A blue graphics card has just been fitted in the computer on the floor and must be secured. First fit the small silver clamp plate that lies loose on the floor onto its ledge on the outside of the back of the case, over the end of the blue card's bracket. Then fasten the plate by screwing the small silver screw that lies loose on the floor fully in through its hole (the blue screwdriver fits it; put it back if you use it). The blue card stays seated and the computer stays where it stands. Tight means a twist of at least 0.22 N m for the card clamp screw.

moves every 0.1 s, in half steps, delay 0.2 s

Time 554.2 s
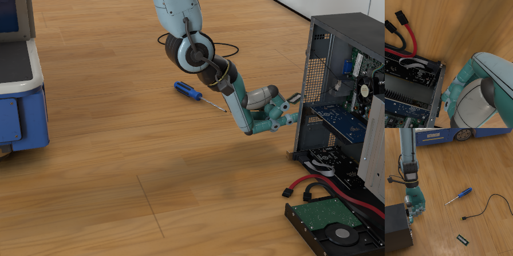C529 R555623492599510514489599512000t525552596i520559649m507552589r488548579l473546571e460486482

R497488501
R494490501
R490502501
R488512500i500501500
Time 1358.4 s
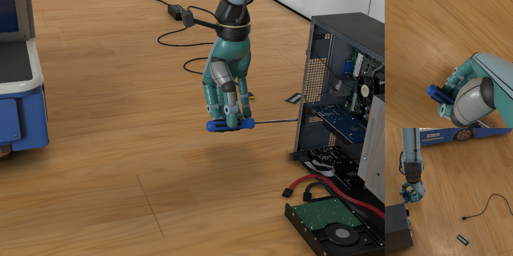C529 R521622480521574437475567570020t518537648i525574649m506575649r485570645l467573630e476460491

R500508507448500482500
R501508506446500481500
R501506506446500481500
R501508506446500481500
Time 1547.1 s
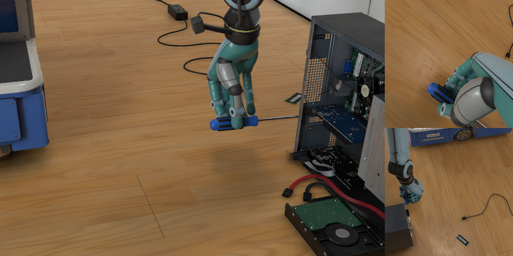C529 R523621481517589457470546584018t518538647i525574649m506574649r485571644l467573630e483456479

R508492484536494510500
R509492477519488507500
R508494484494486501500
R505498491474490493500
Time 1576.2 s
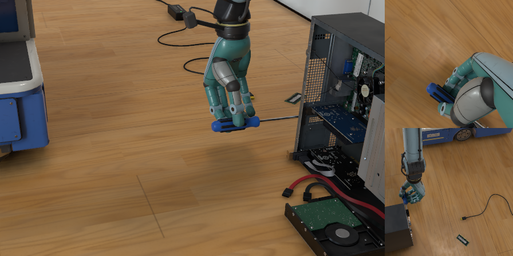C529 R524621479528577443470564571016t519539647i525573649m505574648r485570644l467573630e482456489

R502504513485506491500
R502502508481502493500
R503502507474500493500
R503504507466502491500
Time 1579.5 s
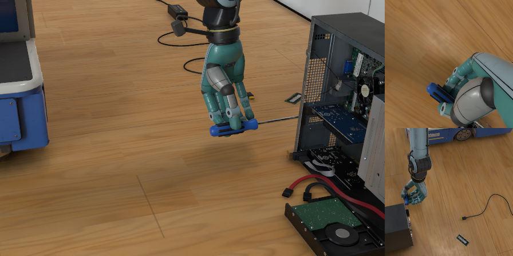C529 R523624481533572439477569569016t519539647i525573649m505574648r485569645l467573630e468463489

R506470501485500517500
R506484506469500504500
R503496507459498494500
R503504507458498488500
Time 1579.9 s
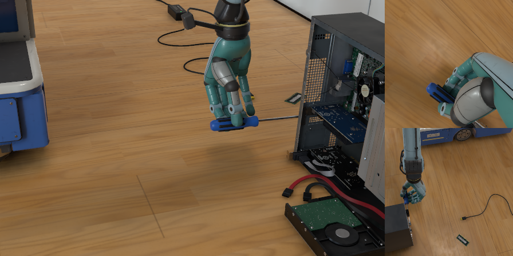C529 R523620480526576440471565570016t518539647i525573649m505574648r485570645l467573630e472460490

R501510506468498483500
R502514504484500481500
hold
R502506504
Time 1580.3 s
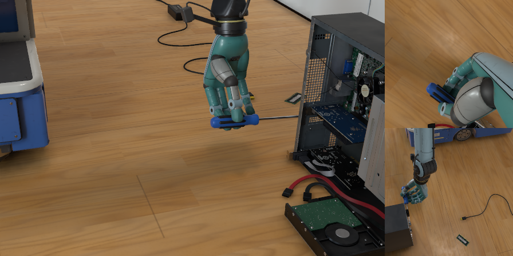C529 R523621480530562427474579556016t518539647i525573649m505574648r485570645l467573630e467466497

hold
hold
hold
R504496500
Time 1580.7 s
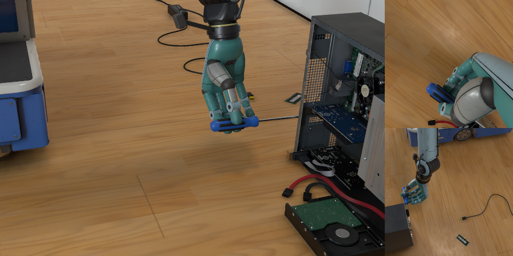C529 R523622481533559427478580555016t518539647i525573649m505574648r485570645l467573630e465467497

R506492494498496503500
R508488491500492507500
R507486488512492512500
R508486491527496514500
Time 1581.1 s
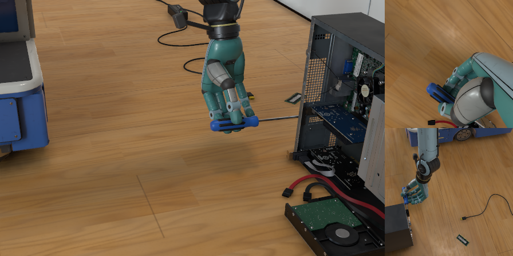C529 R523621480533559427477581555016t518539647i525573649m505574648r485570645l467573630e465467497

R507488493537500516500
R506490494541502514500
R505492503532508508500
R503496514520516503500
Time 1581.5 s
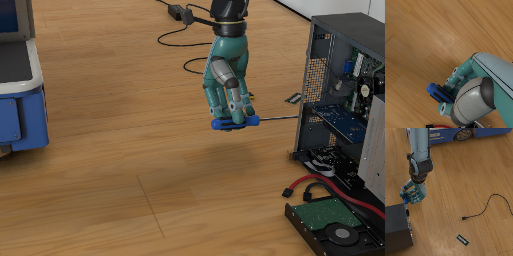C529 R524620479529572437469569565016t518539647i525573649m505574648r485570645l467573630e473460491

R500498519498516499500
R501502517480510495500
R502504513466504491500
R501506510458500488500
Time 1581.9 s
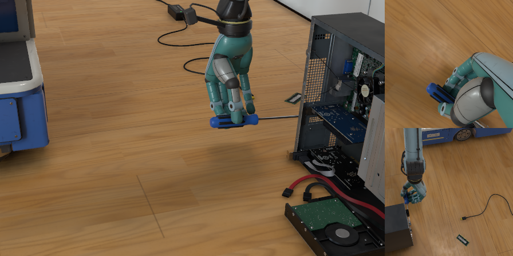C529 R523620481524575439473566570016t518539647i525573649m505574648r485570645l467573630e474459491

R503508502465496485500
R503510495477492484500
R504508493490492486500
Rt501522492r500497499
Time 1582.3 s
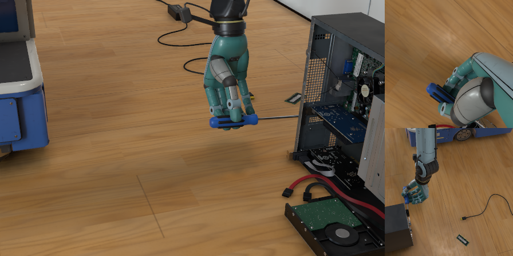C529 R523621481529561426477579557016t518539647i525573649m505574648r485570645l467573630e469465498

R503502499500496496500
R504498500
hold
hold
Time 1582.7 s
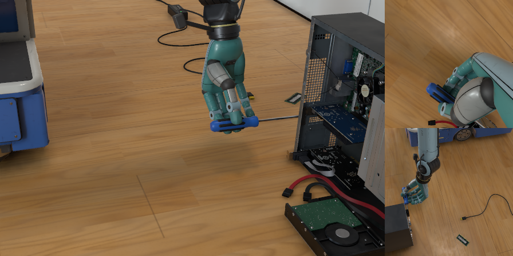C529 R523622481533559427478581555016t518539647i525573649m505574648r485570645l467573630e467466498

R504506500501500494500
R503512499500502488500
R502514501491502485500
R502512504479502485500
R503508507469500486500
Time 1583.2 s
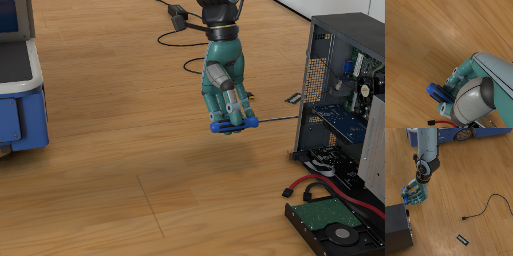C529 R523623480534558427481581555016t518539647i525573649m505574648r485570645l467573630e465468498

R503506507463500487500
R504496505470500496500
R503486502479500504500
R504484500
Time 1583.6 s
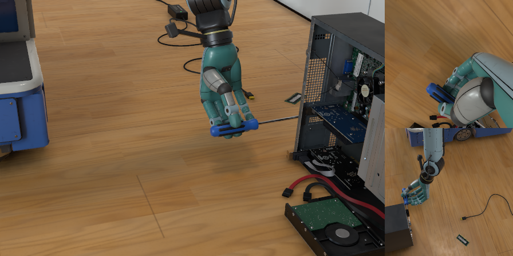C529 R523624480537545419487589543016t518539647i525573649m505574648r485570645l467573630e459477503

hold
hold
R503496502
hold
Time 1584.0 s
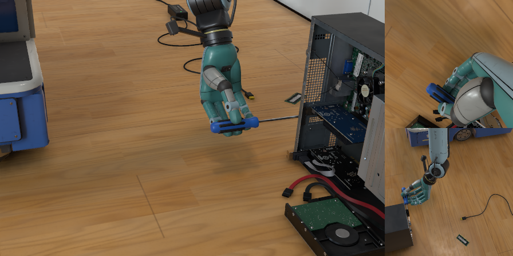C529 R523622480537540416485592537016t518539647i525573649m505574648r485570645l467573630e460477504

hold
R504490505497502505500
R505484508498504511500
R503482507510504514500
R505484503527504514500
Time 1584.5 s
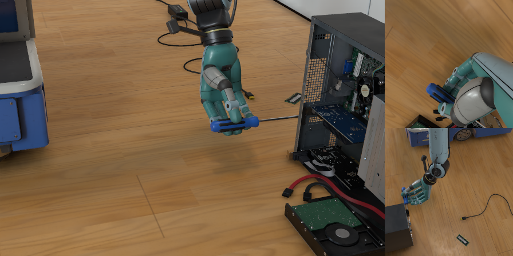C529 R523622480536540415484592536016t518539647i525573649m505574648r485570645l467573630e460476505

R506486499538502514500
R505490496542504512500
R503500499537504501500
R501512506522508490500
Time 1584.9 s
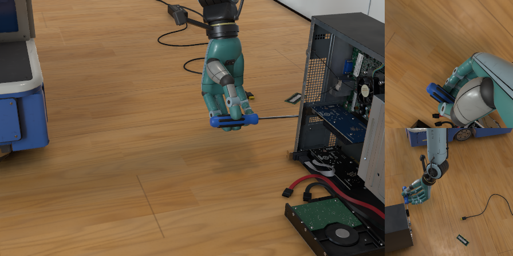C529 R523620481531552421477585547016t518539647i525573649m505574648r485570645l467573630e466468501

R499516509499506486500
R502514508479504485500
R500510507465502485500
R501508506459500486500e447576545
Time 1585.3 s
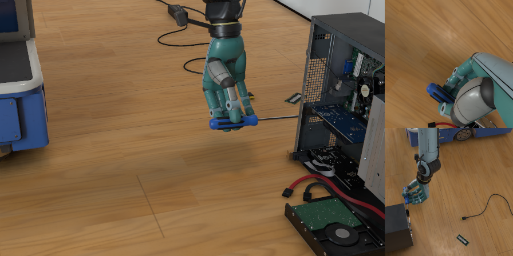C529 R523622482530559425481581556016t518539647i525573649m505574648r485570645l467573630e465468499

R504502498466496491500
R504496490477490495500
R504494490488490500500
R503494495
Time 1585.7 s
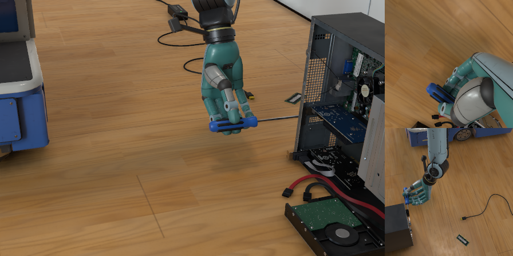C529 R523623482533542416486591540016t518539647i525573649m505574648r485570645l467573630e459478504

hold
Rm500496499r500496498
hold
hold
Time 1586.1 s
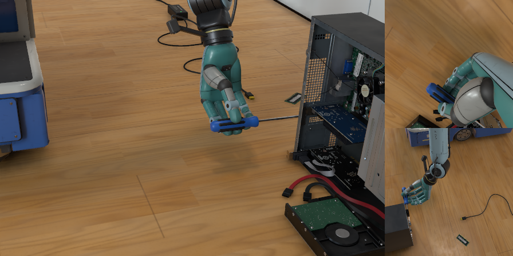C529 R523622481536540416484592536017t518539647i525573649m505574649r485570645l467573630e459477504

R504492505498502503500
R504484505499504509500
R504482505510504514500
R503484502527504514500
R504486498538504514500
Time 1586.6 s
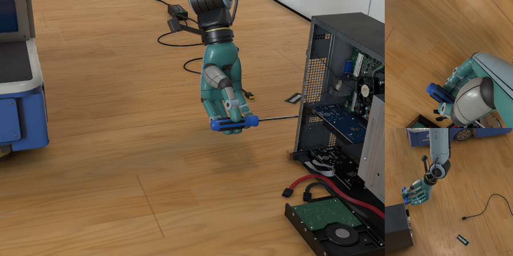C529 R523621481535540415482592536017t518539647i525573649m505574649r485570644l467573630e460476505

R505488496544504513500
R505490496534502509500
R504494498518502504500
R503498499497500498500
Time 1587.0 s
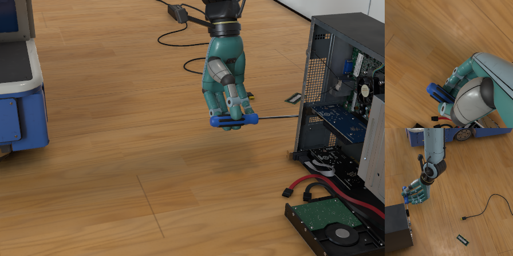C529 R523620481530557423476582552016t518539647i525573649m505574649r485569644l467573630e467466499

R502504501476500493500
R501506506462498489500
R501508506457498485500
R501510503468496483500
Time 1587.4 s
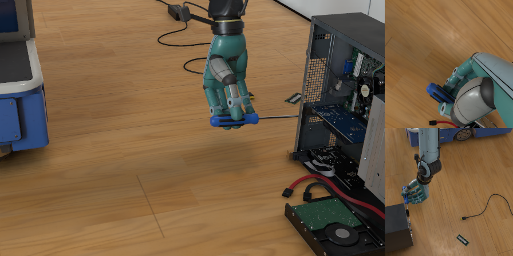C529 R523620481530556423476583551017t518539647i525573649m505574649r485569644l467573630e465469501

R501514498483494482500
R502512497
hold
hold
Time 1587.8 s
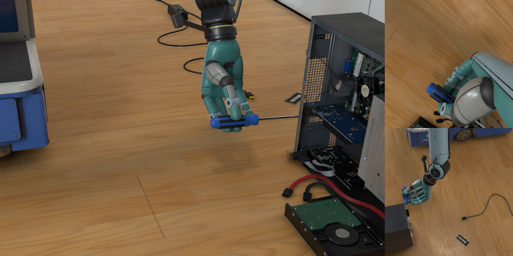C529 R523621481535541416483591537017t518539647i525573649m505574649r485569644l467573630e460477504

hold
hold
R504490500498498503500
R505484496499496509500
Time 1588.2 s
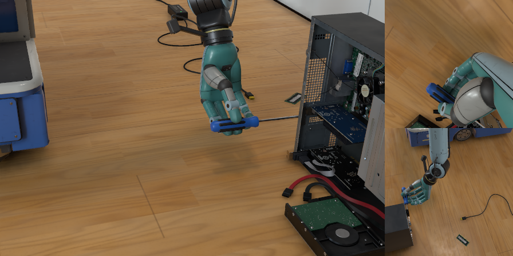C529 R523622480537540416484592536016t518539647i525573649m505574649r485569644l467573630e459477504

R506482494510496514500
R506484494526498516500
R505486496537502516500
R505490496544504513500m500495498r501497499
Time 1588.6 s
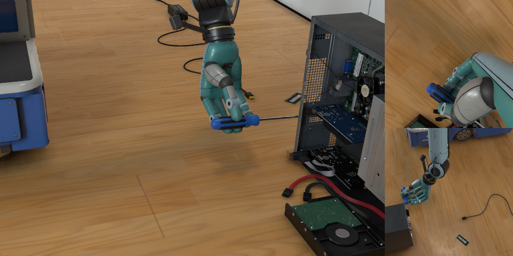C529 R523620480536545418478589539016t518539647i525573649m505574649r485569644l467573630e462473503

R503504502536506499500
R501520506526508485500
R499526509501508479500
R499520509481506481500
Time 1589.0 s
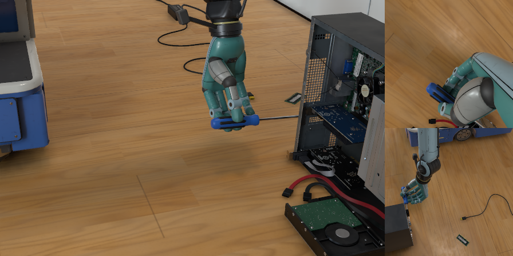C529 R523621480533560427477580556016t518539647i525573649m505574649r485569644l467573630e467466497

R501514510466504483500
R501506506459502486500
R504490500464496497500
R506474494477492511500
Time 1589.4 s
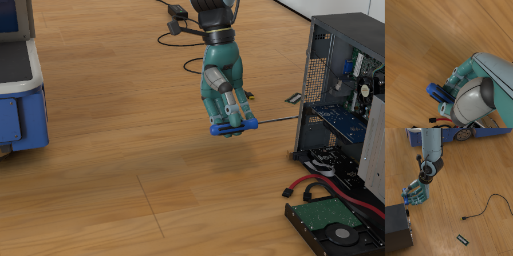C529 R523624481535548420486588546016t518539647i525573649m505574649r485569644l467573630e459475501

R505470491498492518500
R506476494521496520500
R506484494536500518500
R505488496541502514500
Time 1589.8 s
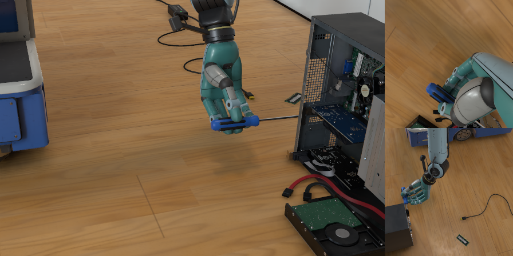C529 R523621480536545418478589540016t518539647i525573649m505574649r485569644l467573630e461473503

R503494507534508507500
R501500514519514500500
R498506518497514493500
R501508514477510491500e464548532
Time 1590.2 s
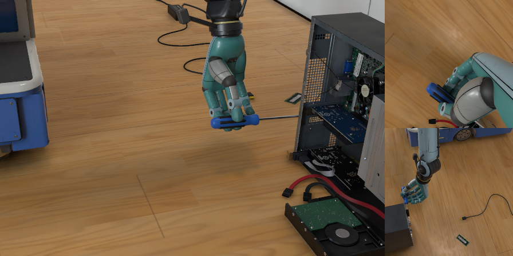C529 R523620481531561427475579556016t519539647i525573649m505574649r485569644l467573630e467465497

R501508510463504487500e452568543
R501508506459500486500
R502506497466494486500
R504506490480490487500
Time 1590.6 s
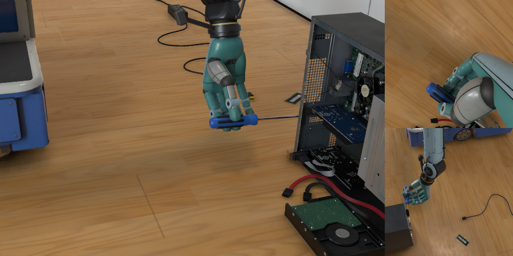C529 R523621482530549418482587545016t518539647i525573649m505574649r485569644l467573630e462474503

R504504490491490492500
hold
hold
hold
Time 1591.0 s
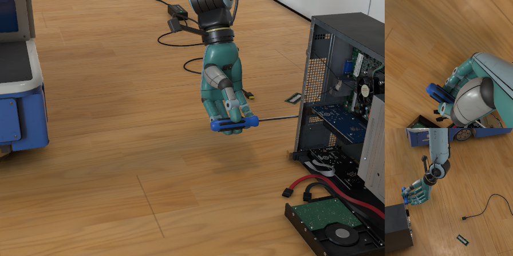C529 R523622480536540416484592537016t518539647i525573649m505574649r485569644l467573630e458478504

hold
R504490500500500504500
R504484500501500510500r500498499
R504480500510500514500
R504484498526500516500
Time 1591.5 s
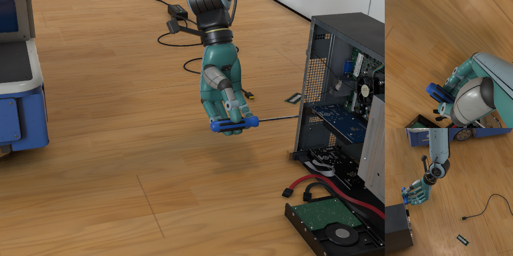C529 R523622480536540416483592536016t518539647i525573649m505574649r485569644l467573630e459477504

R505486496537502516500
R506492494544502513500
R503506495536502499500
R502522497524502484500
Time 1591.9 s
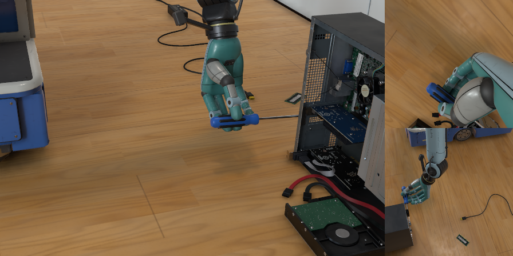C529 R523620480533552421476585547016t518539647i525573649m505574649r485569644l467573630e465469500

R499526502502502478500
R500522504482502480500
R500514507467502482500
R501508506460502485500
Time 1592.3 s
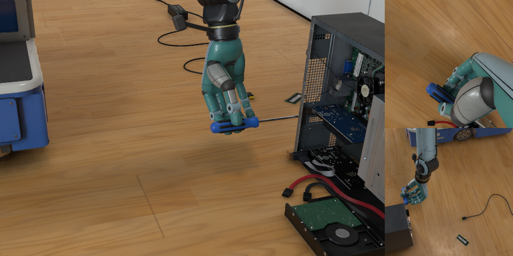C529 R523623480535559427481581556016t518539647i525573649m505574649r485570644l467573630e462470497

R501496506465500492500
R502486504476500501500
R502484504487500506500m500494498r500499500
hold
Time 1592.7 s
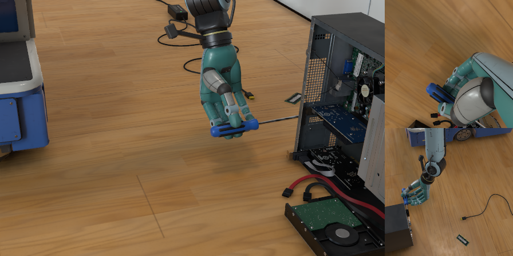C529 R523624480538542417487591540016t518539647i525573649m505574649r485570644l467573630e456479503

hold
hold
hold
R504492505498502503500
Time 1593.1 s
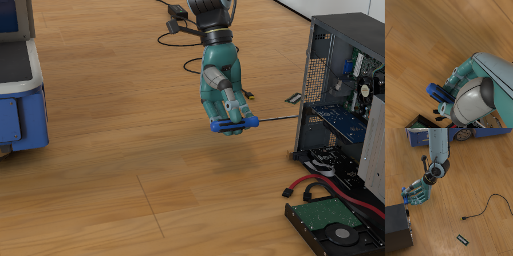C529 R523622480537540416484592537016t518539647i525573649m505574649r485570644l467573630e457478504

R502486508499504509500
R502484508510506514500
R502484504527504514500
R503486499538504514500
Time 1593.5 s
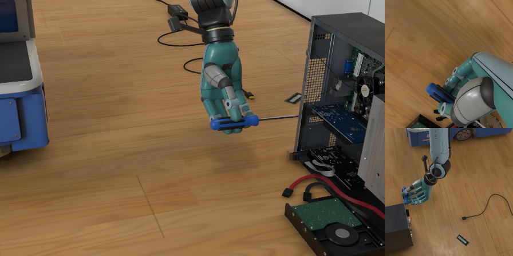C529 R523621481534541415482591537016t518539647i525573649m505574649r485570644l467573630e458477504

R505488496544504513500
R505492496534502509500
R504494498518502504500
R502500501496500500500
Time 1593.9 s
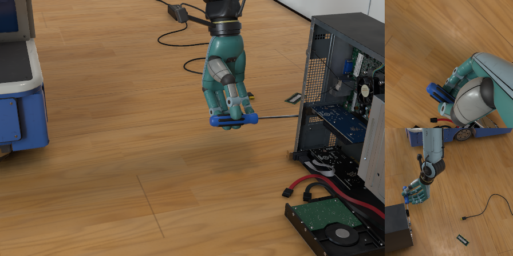C529 R523620481529559425477581554016t518539647i525573649m505574649r485570644l467573630e465467499

R501504503475500494500
R501506503463498491500
R501508503459498486500
R503510499468496483500e454562528
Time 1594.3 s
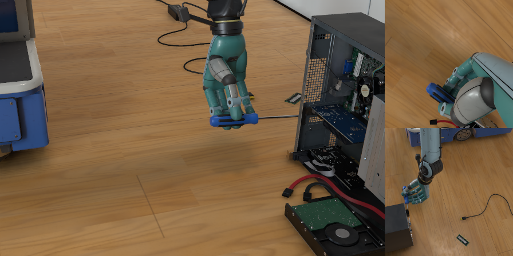C529 R523620481530554421477584549016t518539647i525573649m505574649r485570644l467573630e463470501

R502514497482494484500
R502512497493494489500
R501506498498496492500
R502502501
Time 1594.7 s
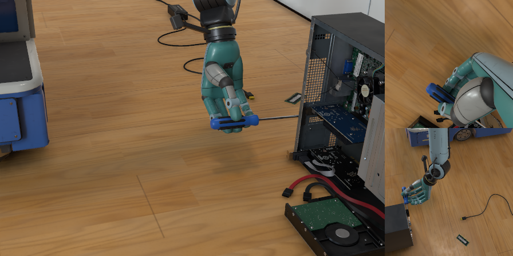C529 R523622480535540416483591537016t518539647i525573649m505574649r485570644l467573630e457478504

hold
hold
hold
R503494495501494503500
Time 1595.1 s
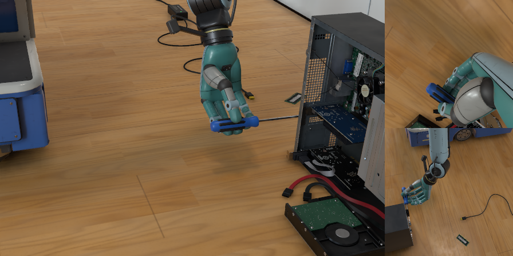C529 R523622480537539416485592536016t518539647i525573649m505574649r485570644l467573630e456479504

R505492489497490505500
R505494489487490502500
R503500495475494494500
R502506501467496489500
R501506506463498487500
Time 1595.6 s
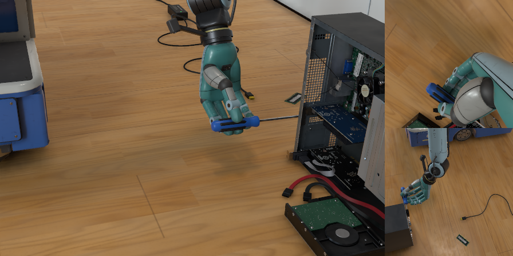C529 R524621479539538416482593533016t518539647i525573649m505574649r485570644l467573630e456480504

R501508510472504488500e482562529
R499508516483508490500e494542525
R501506514494508491500
hold
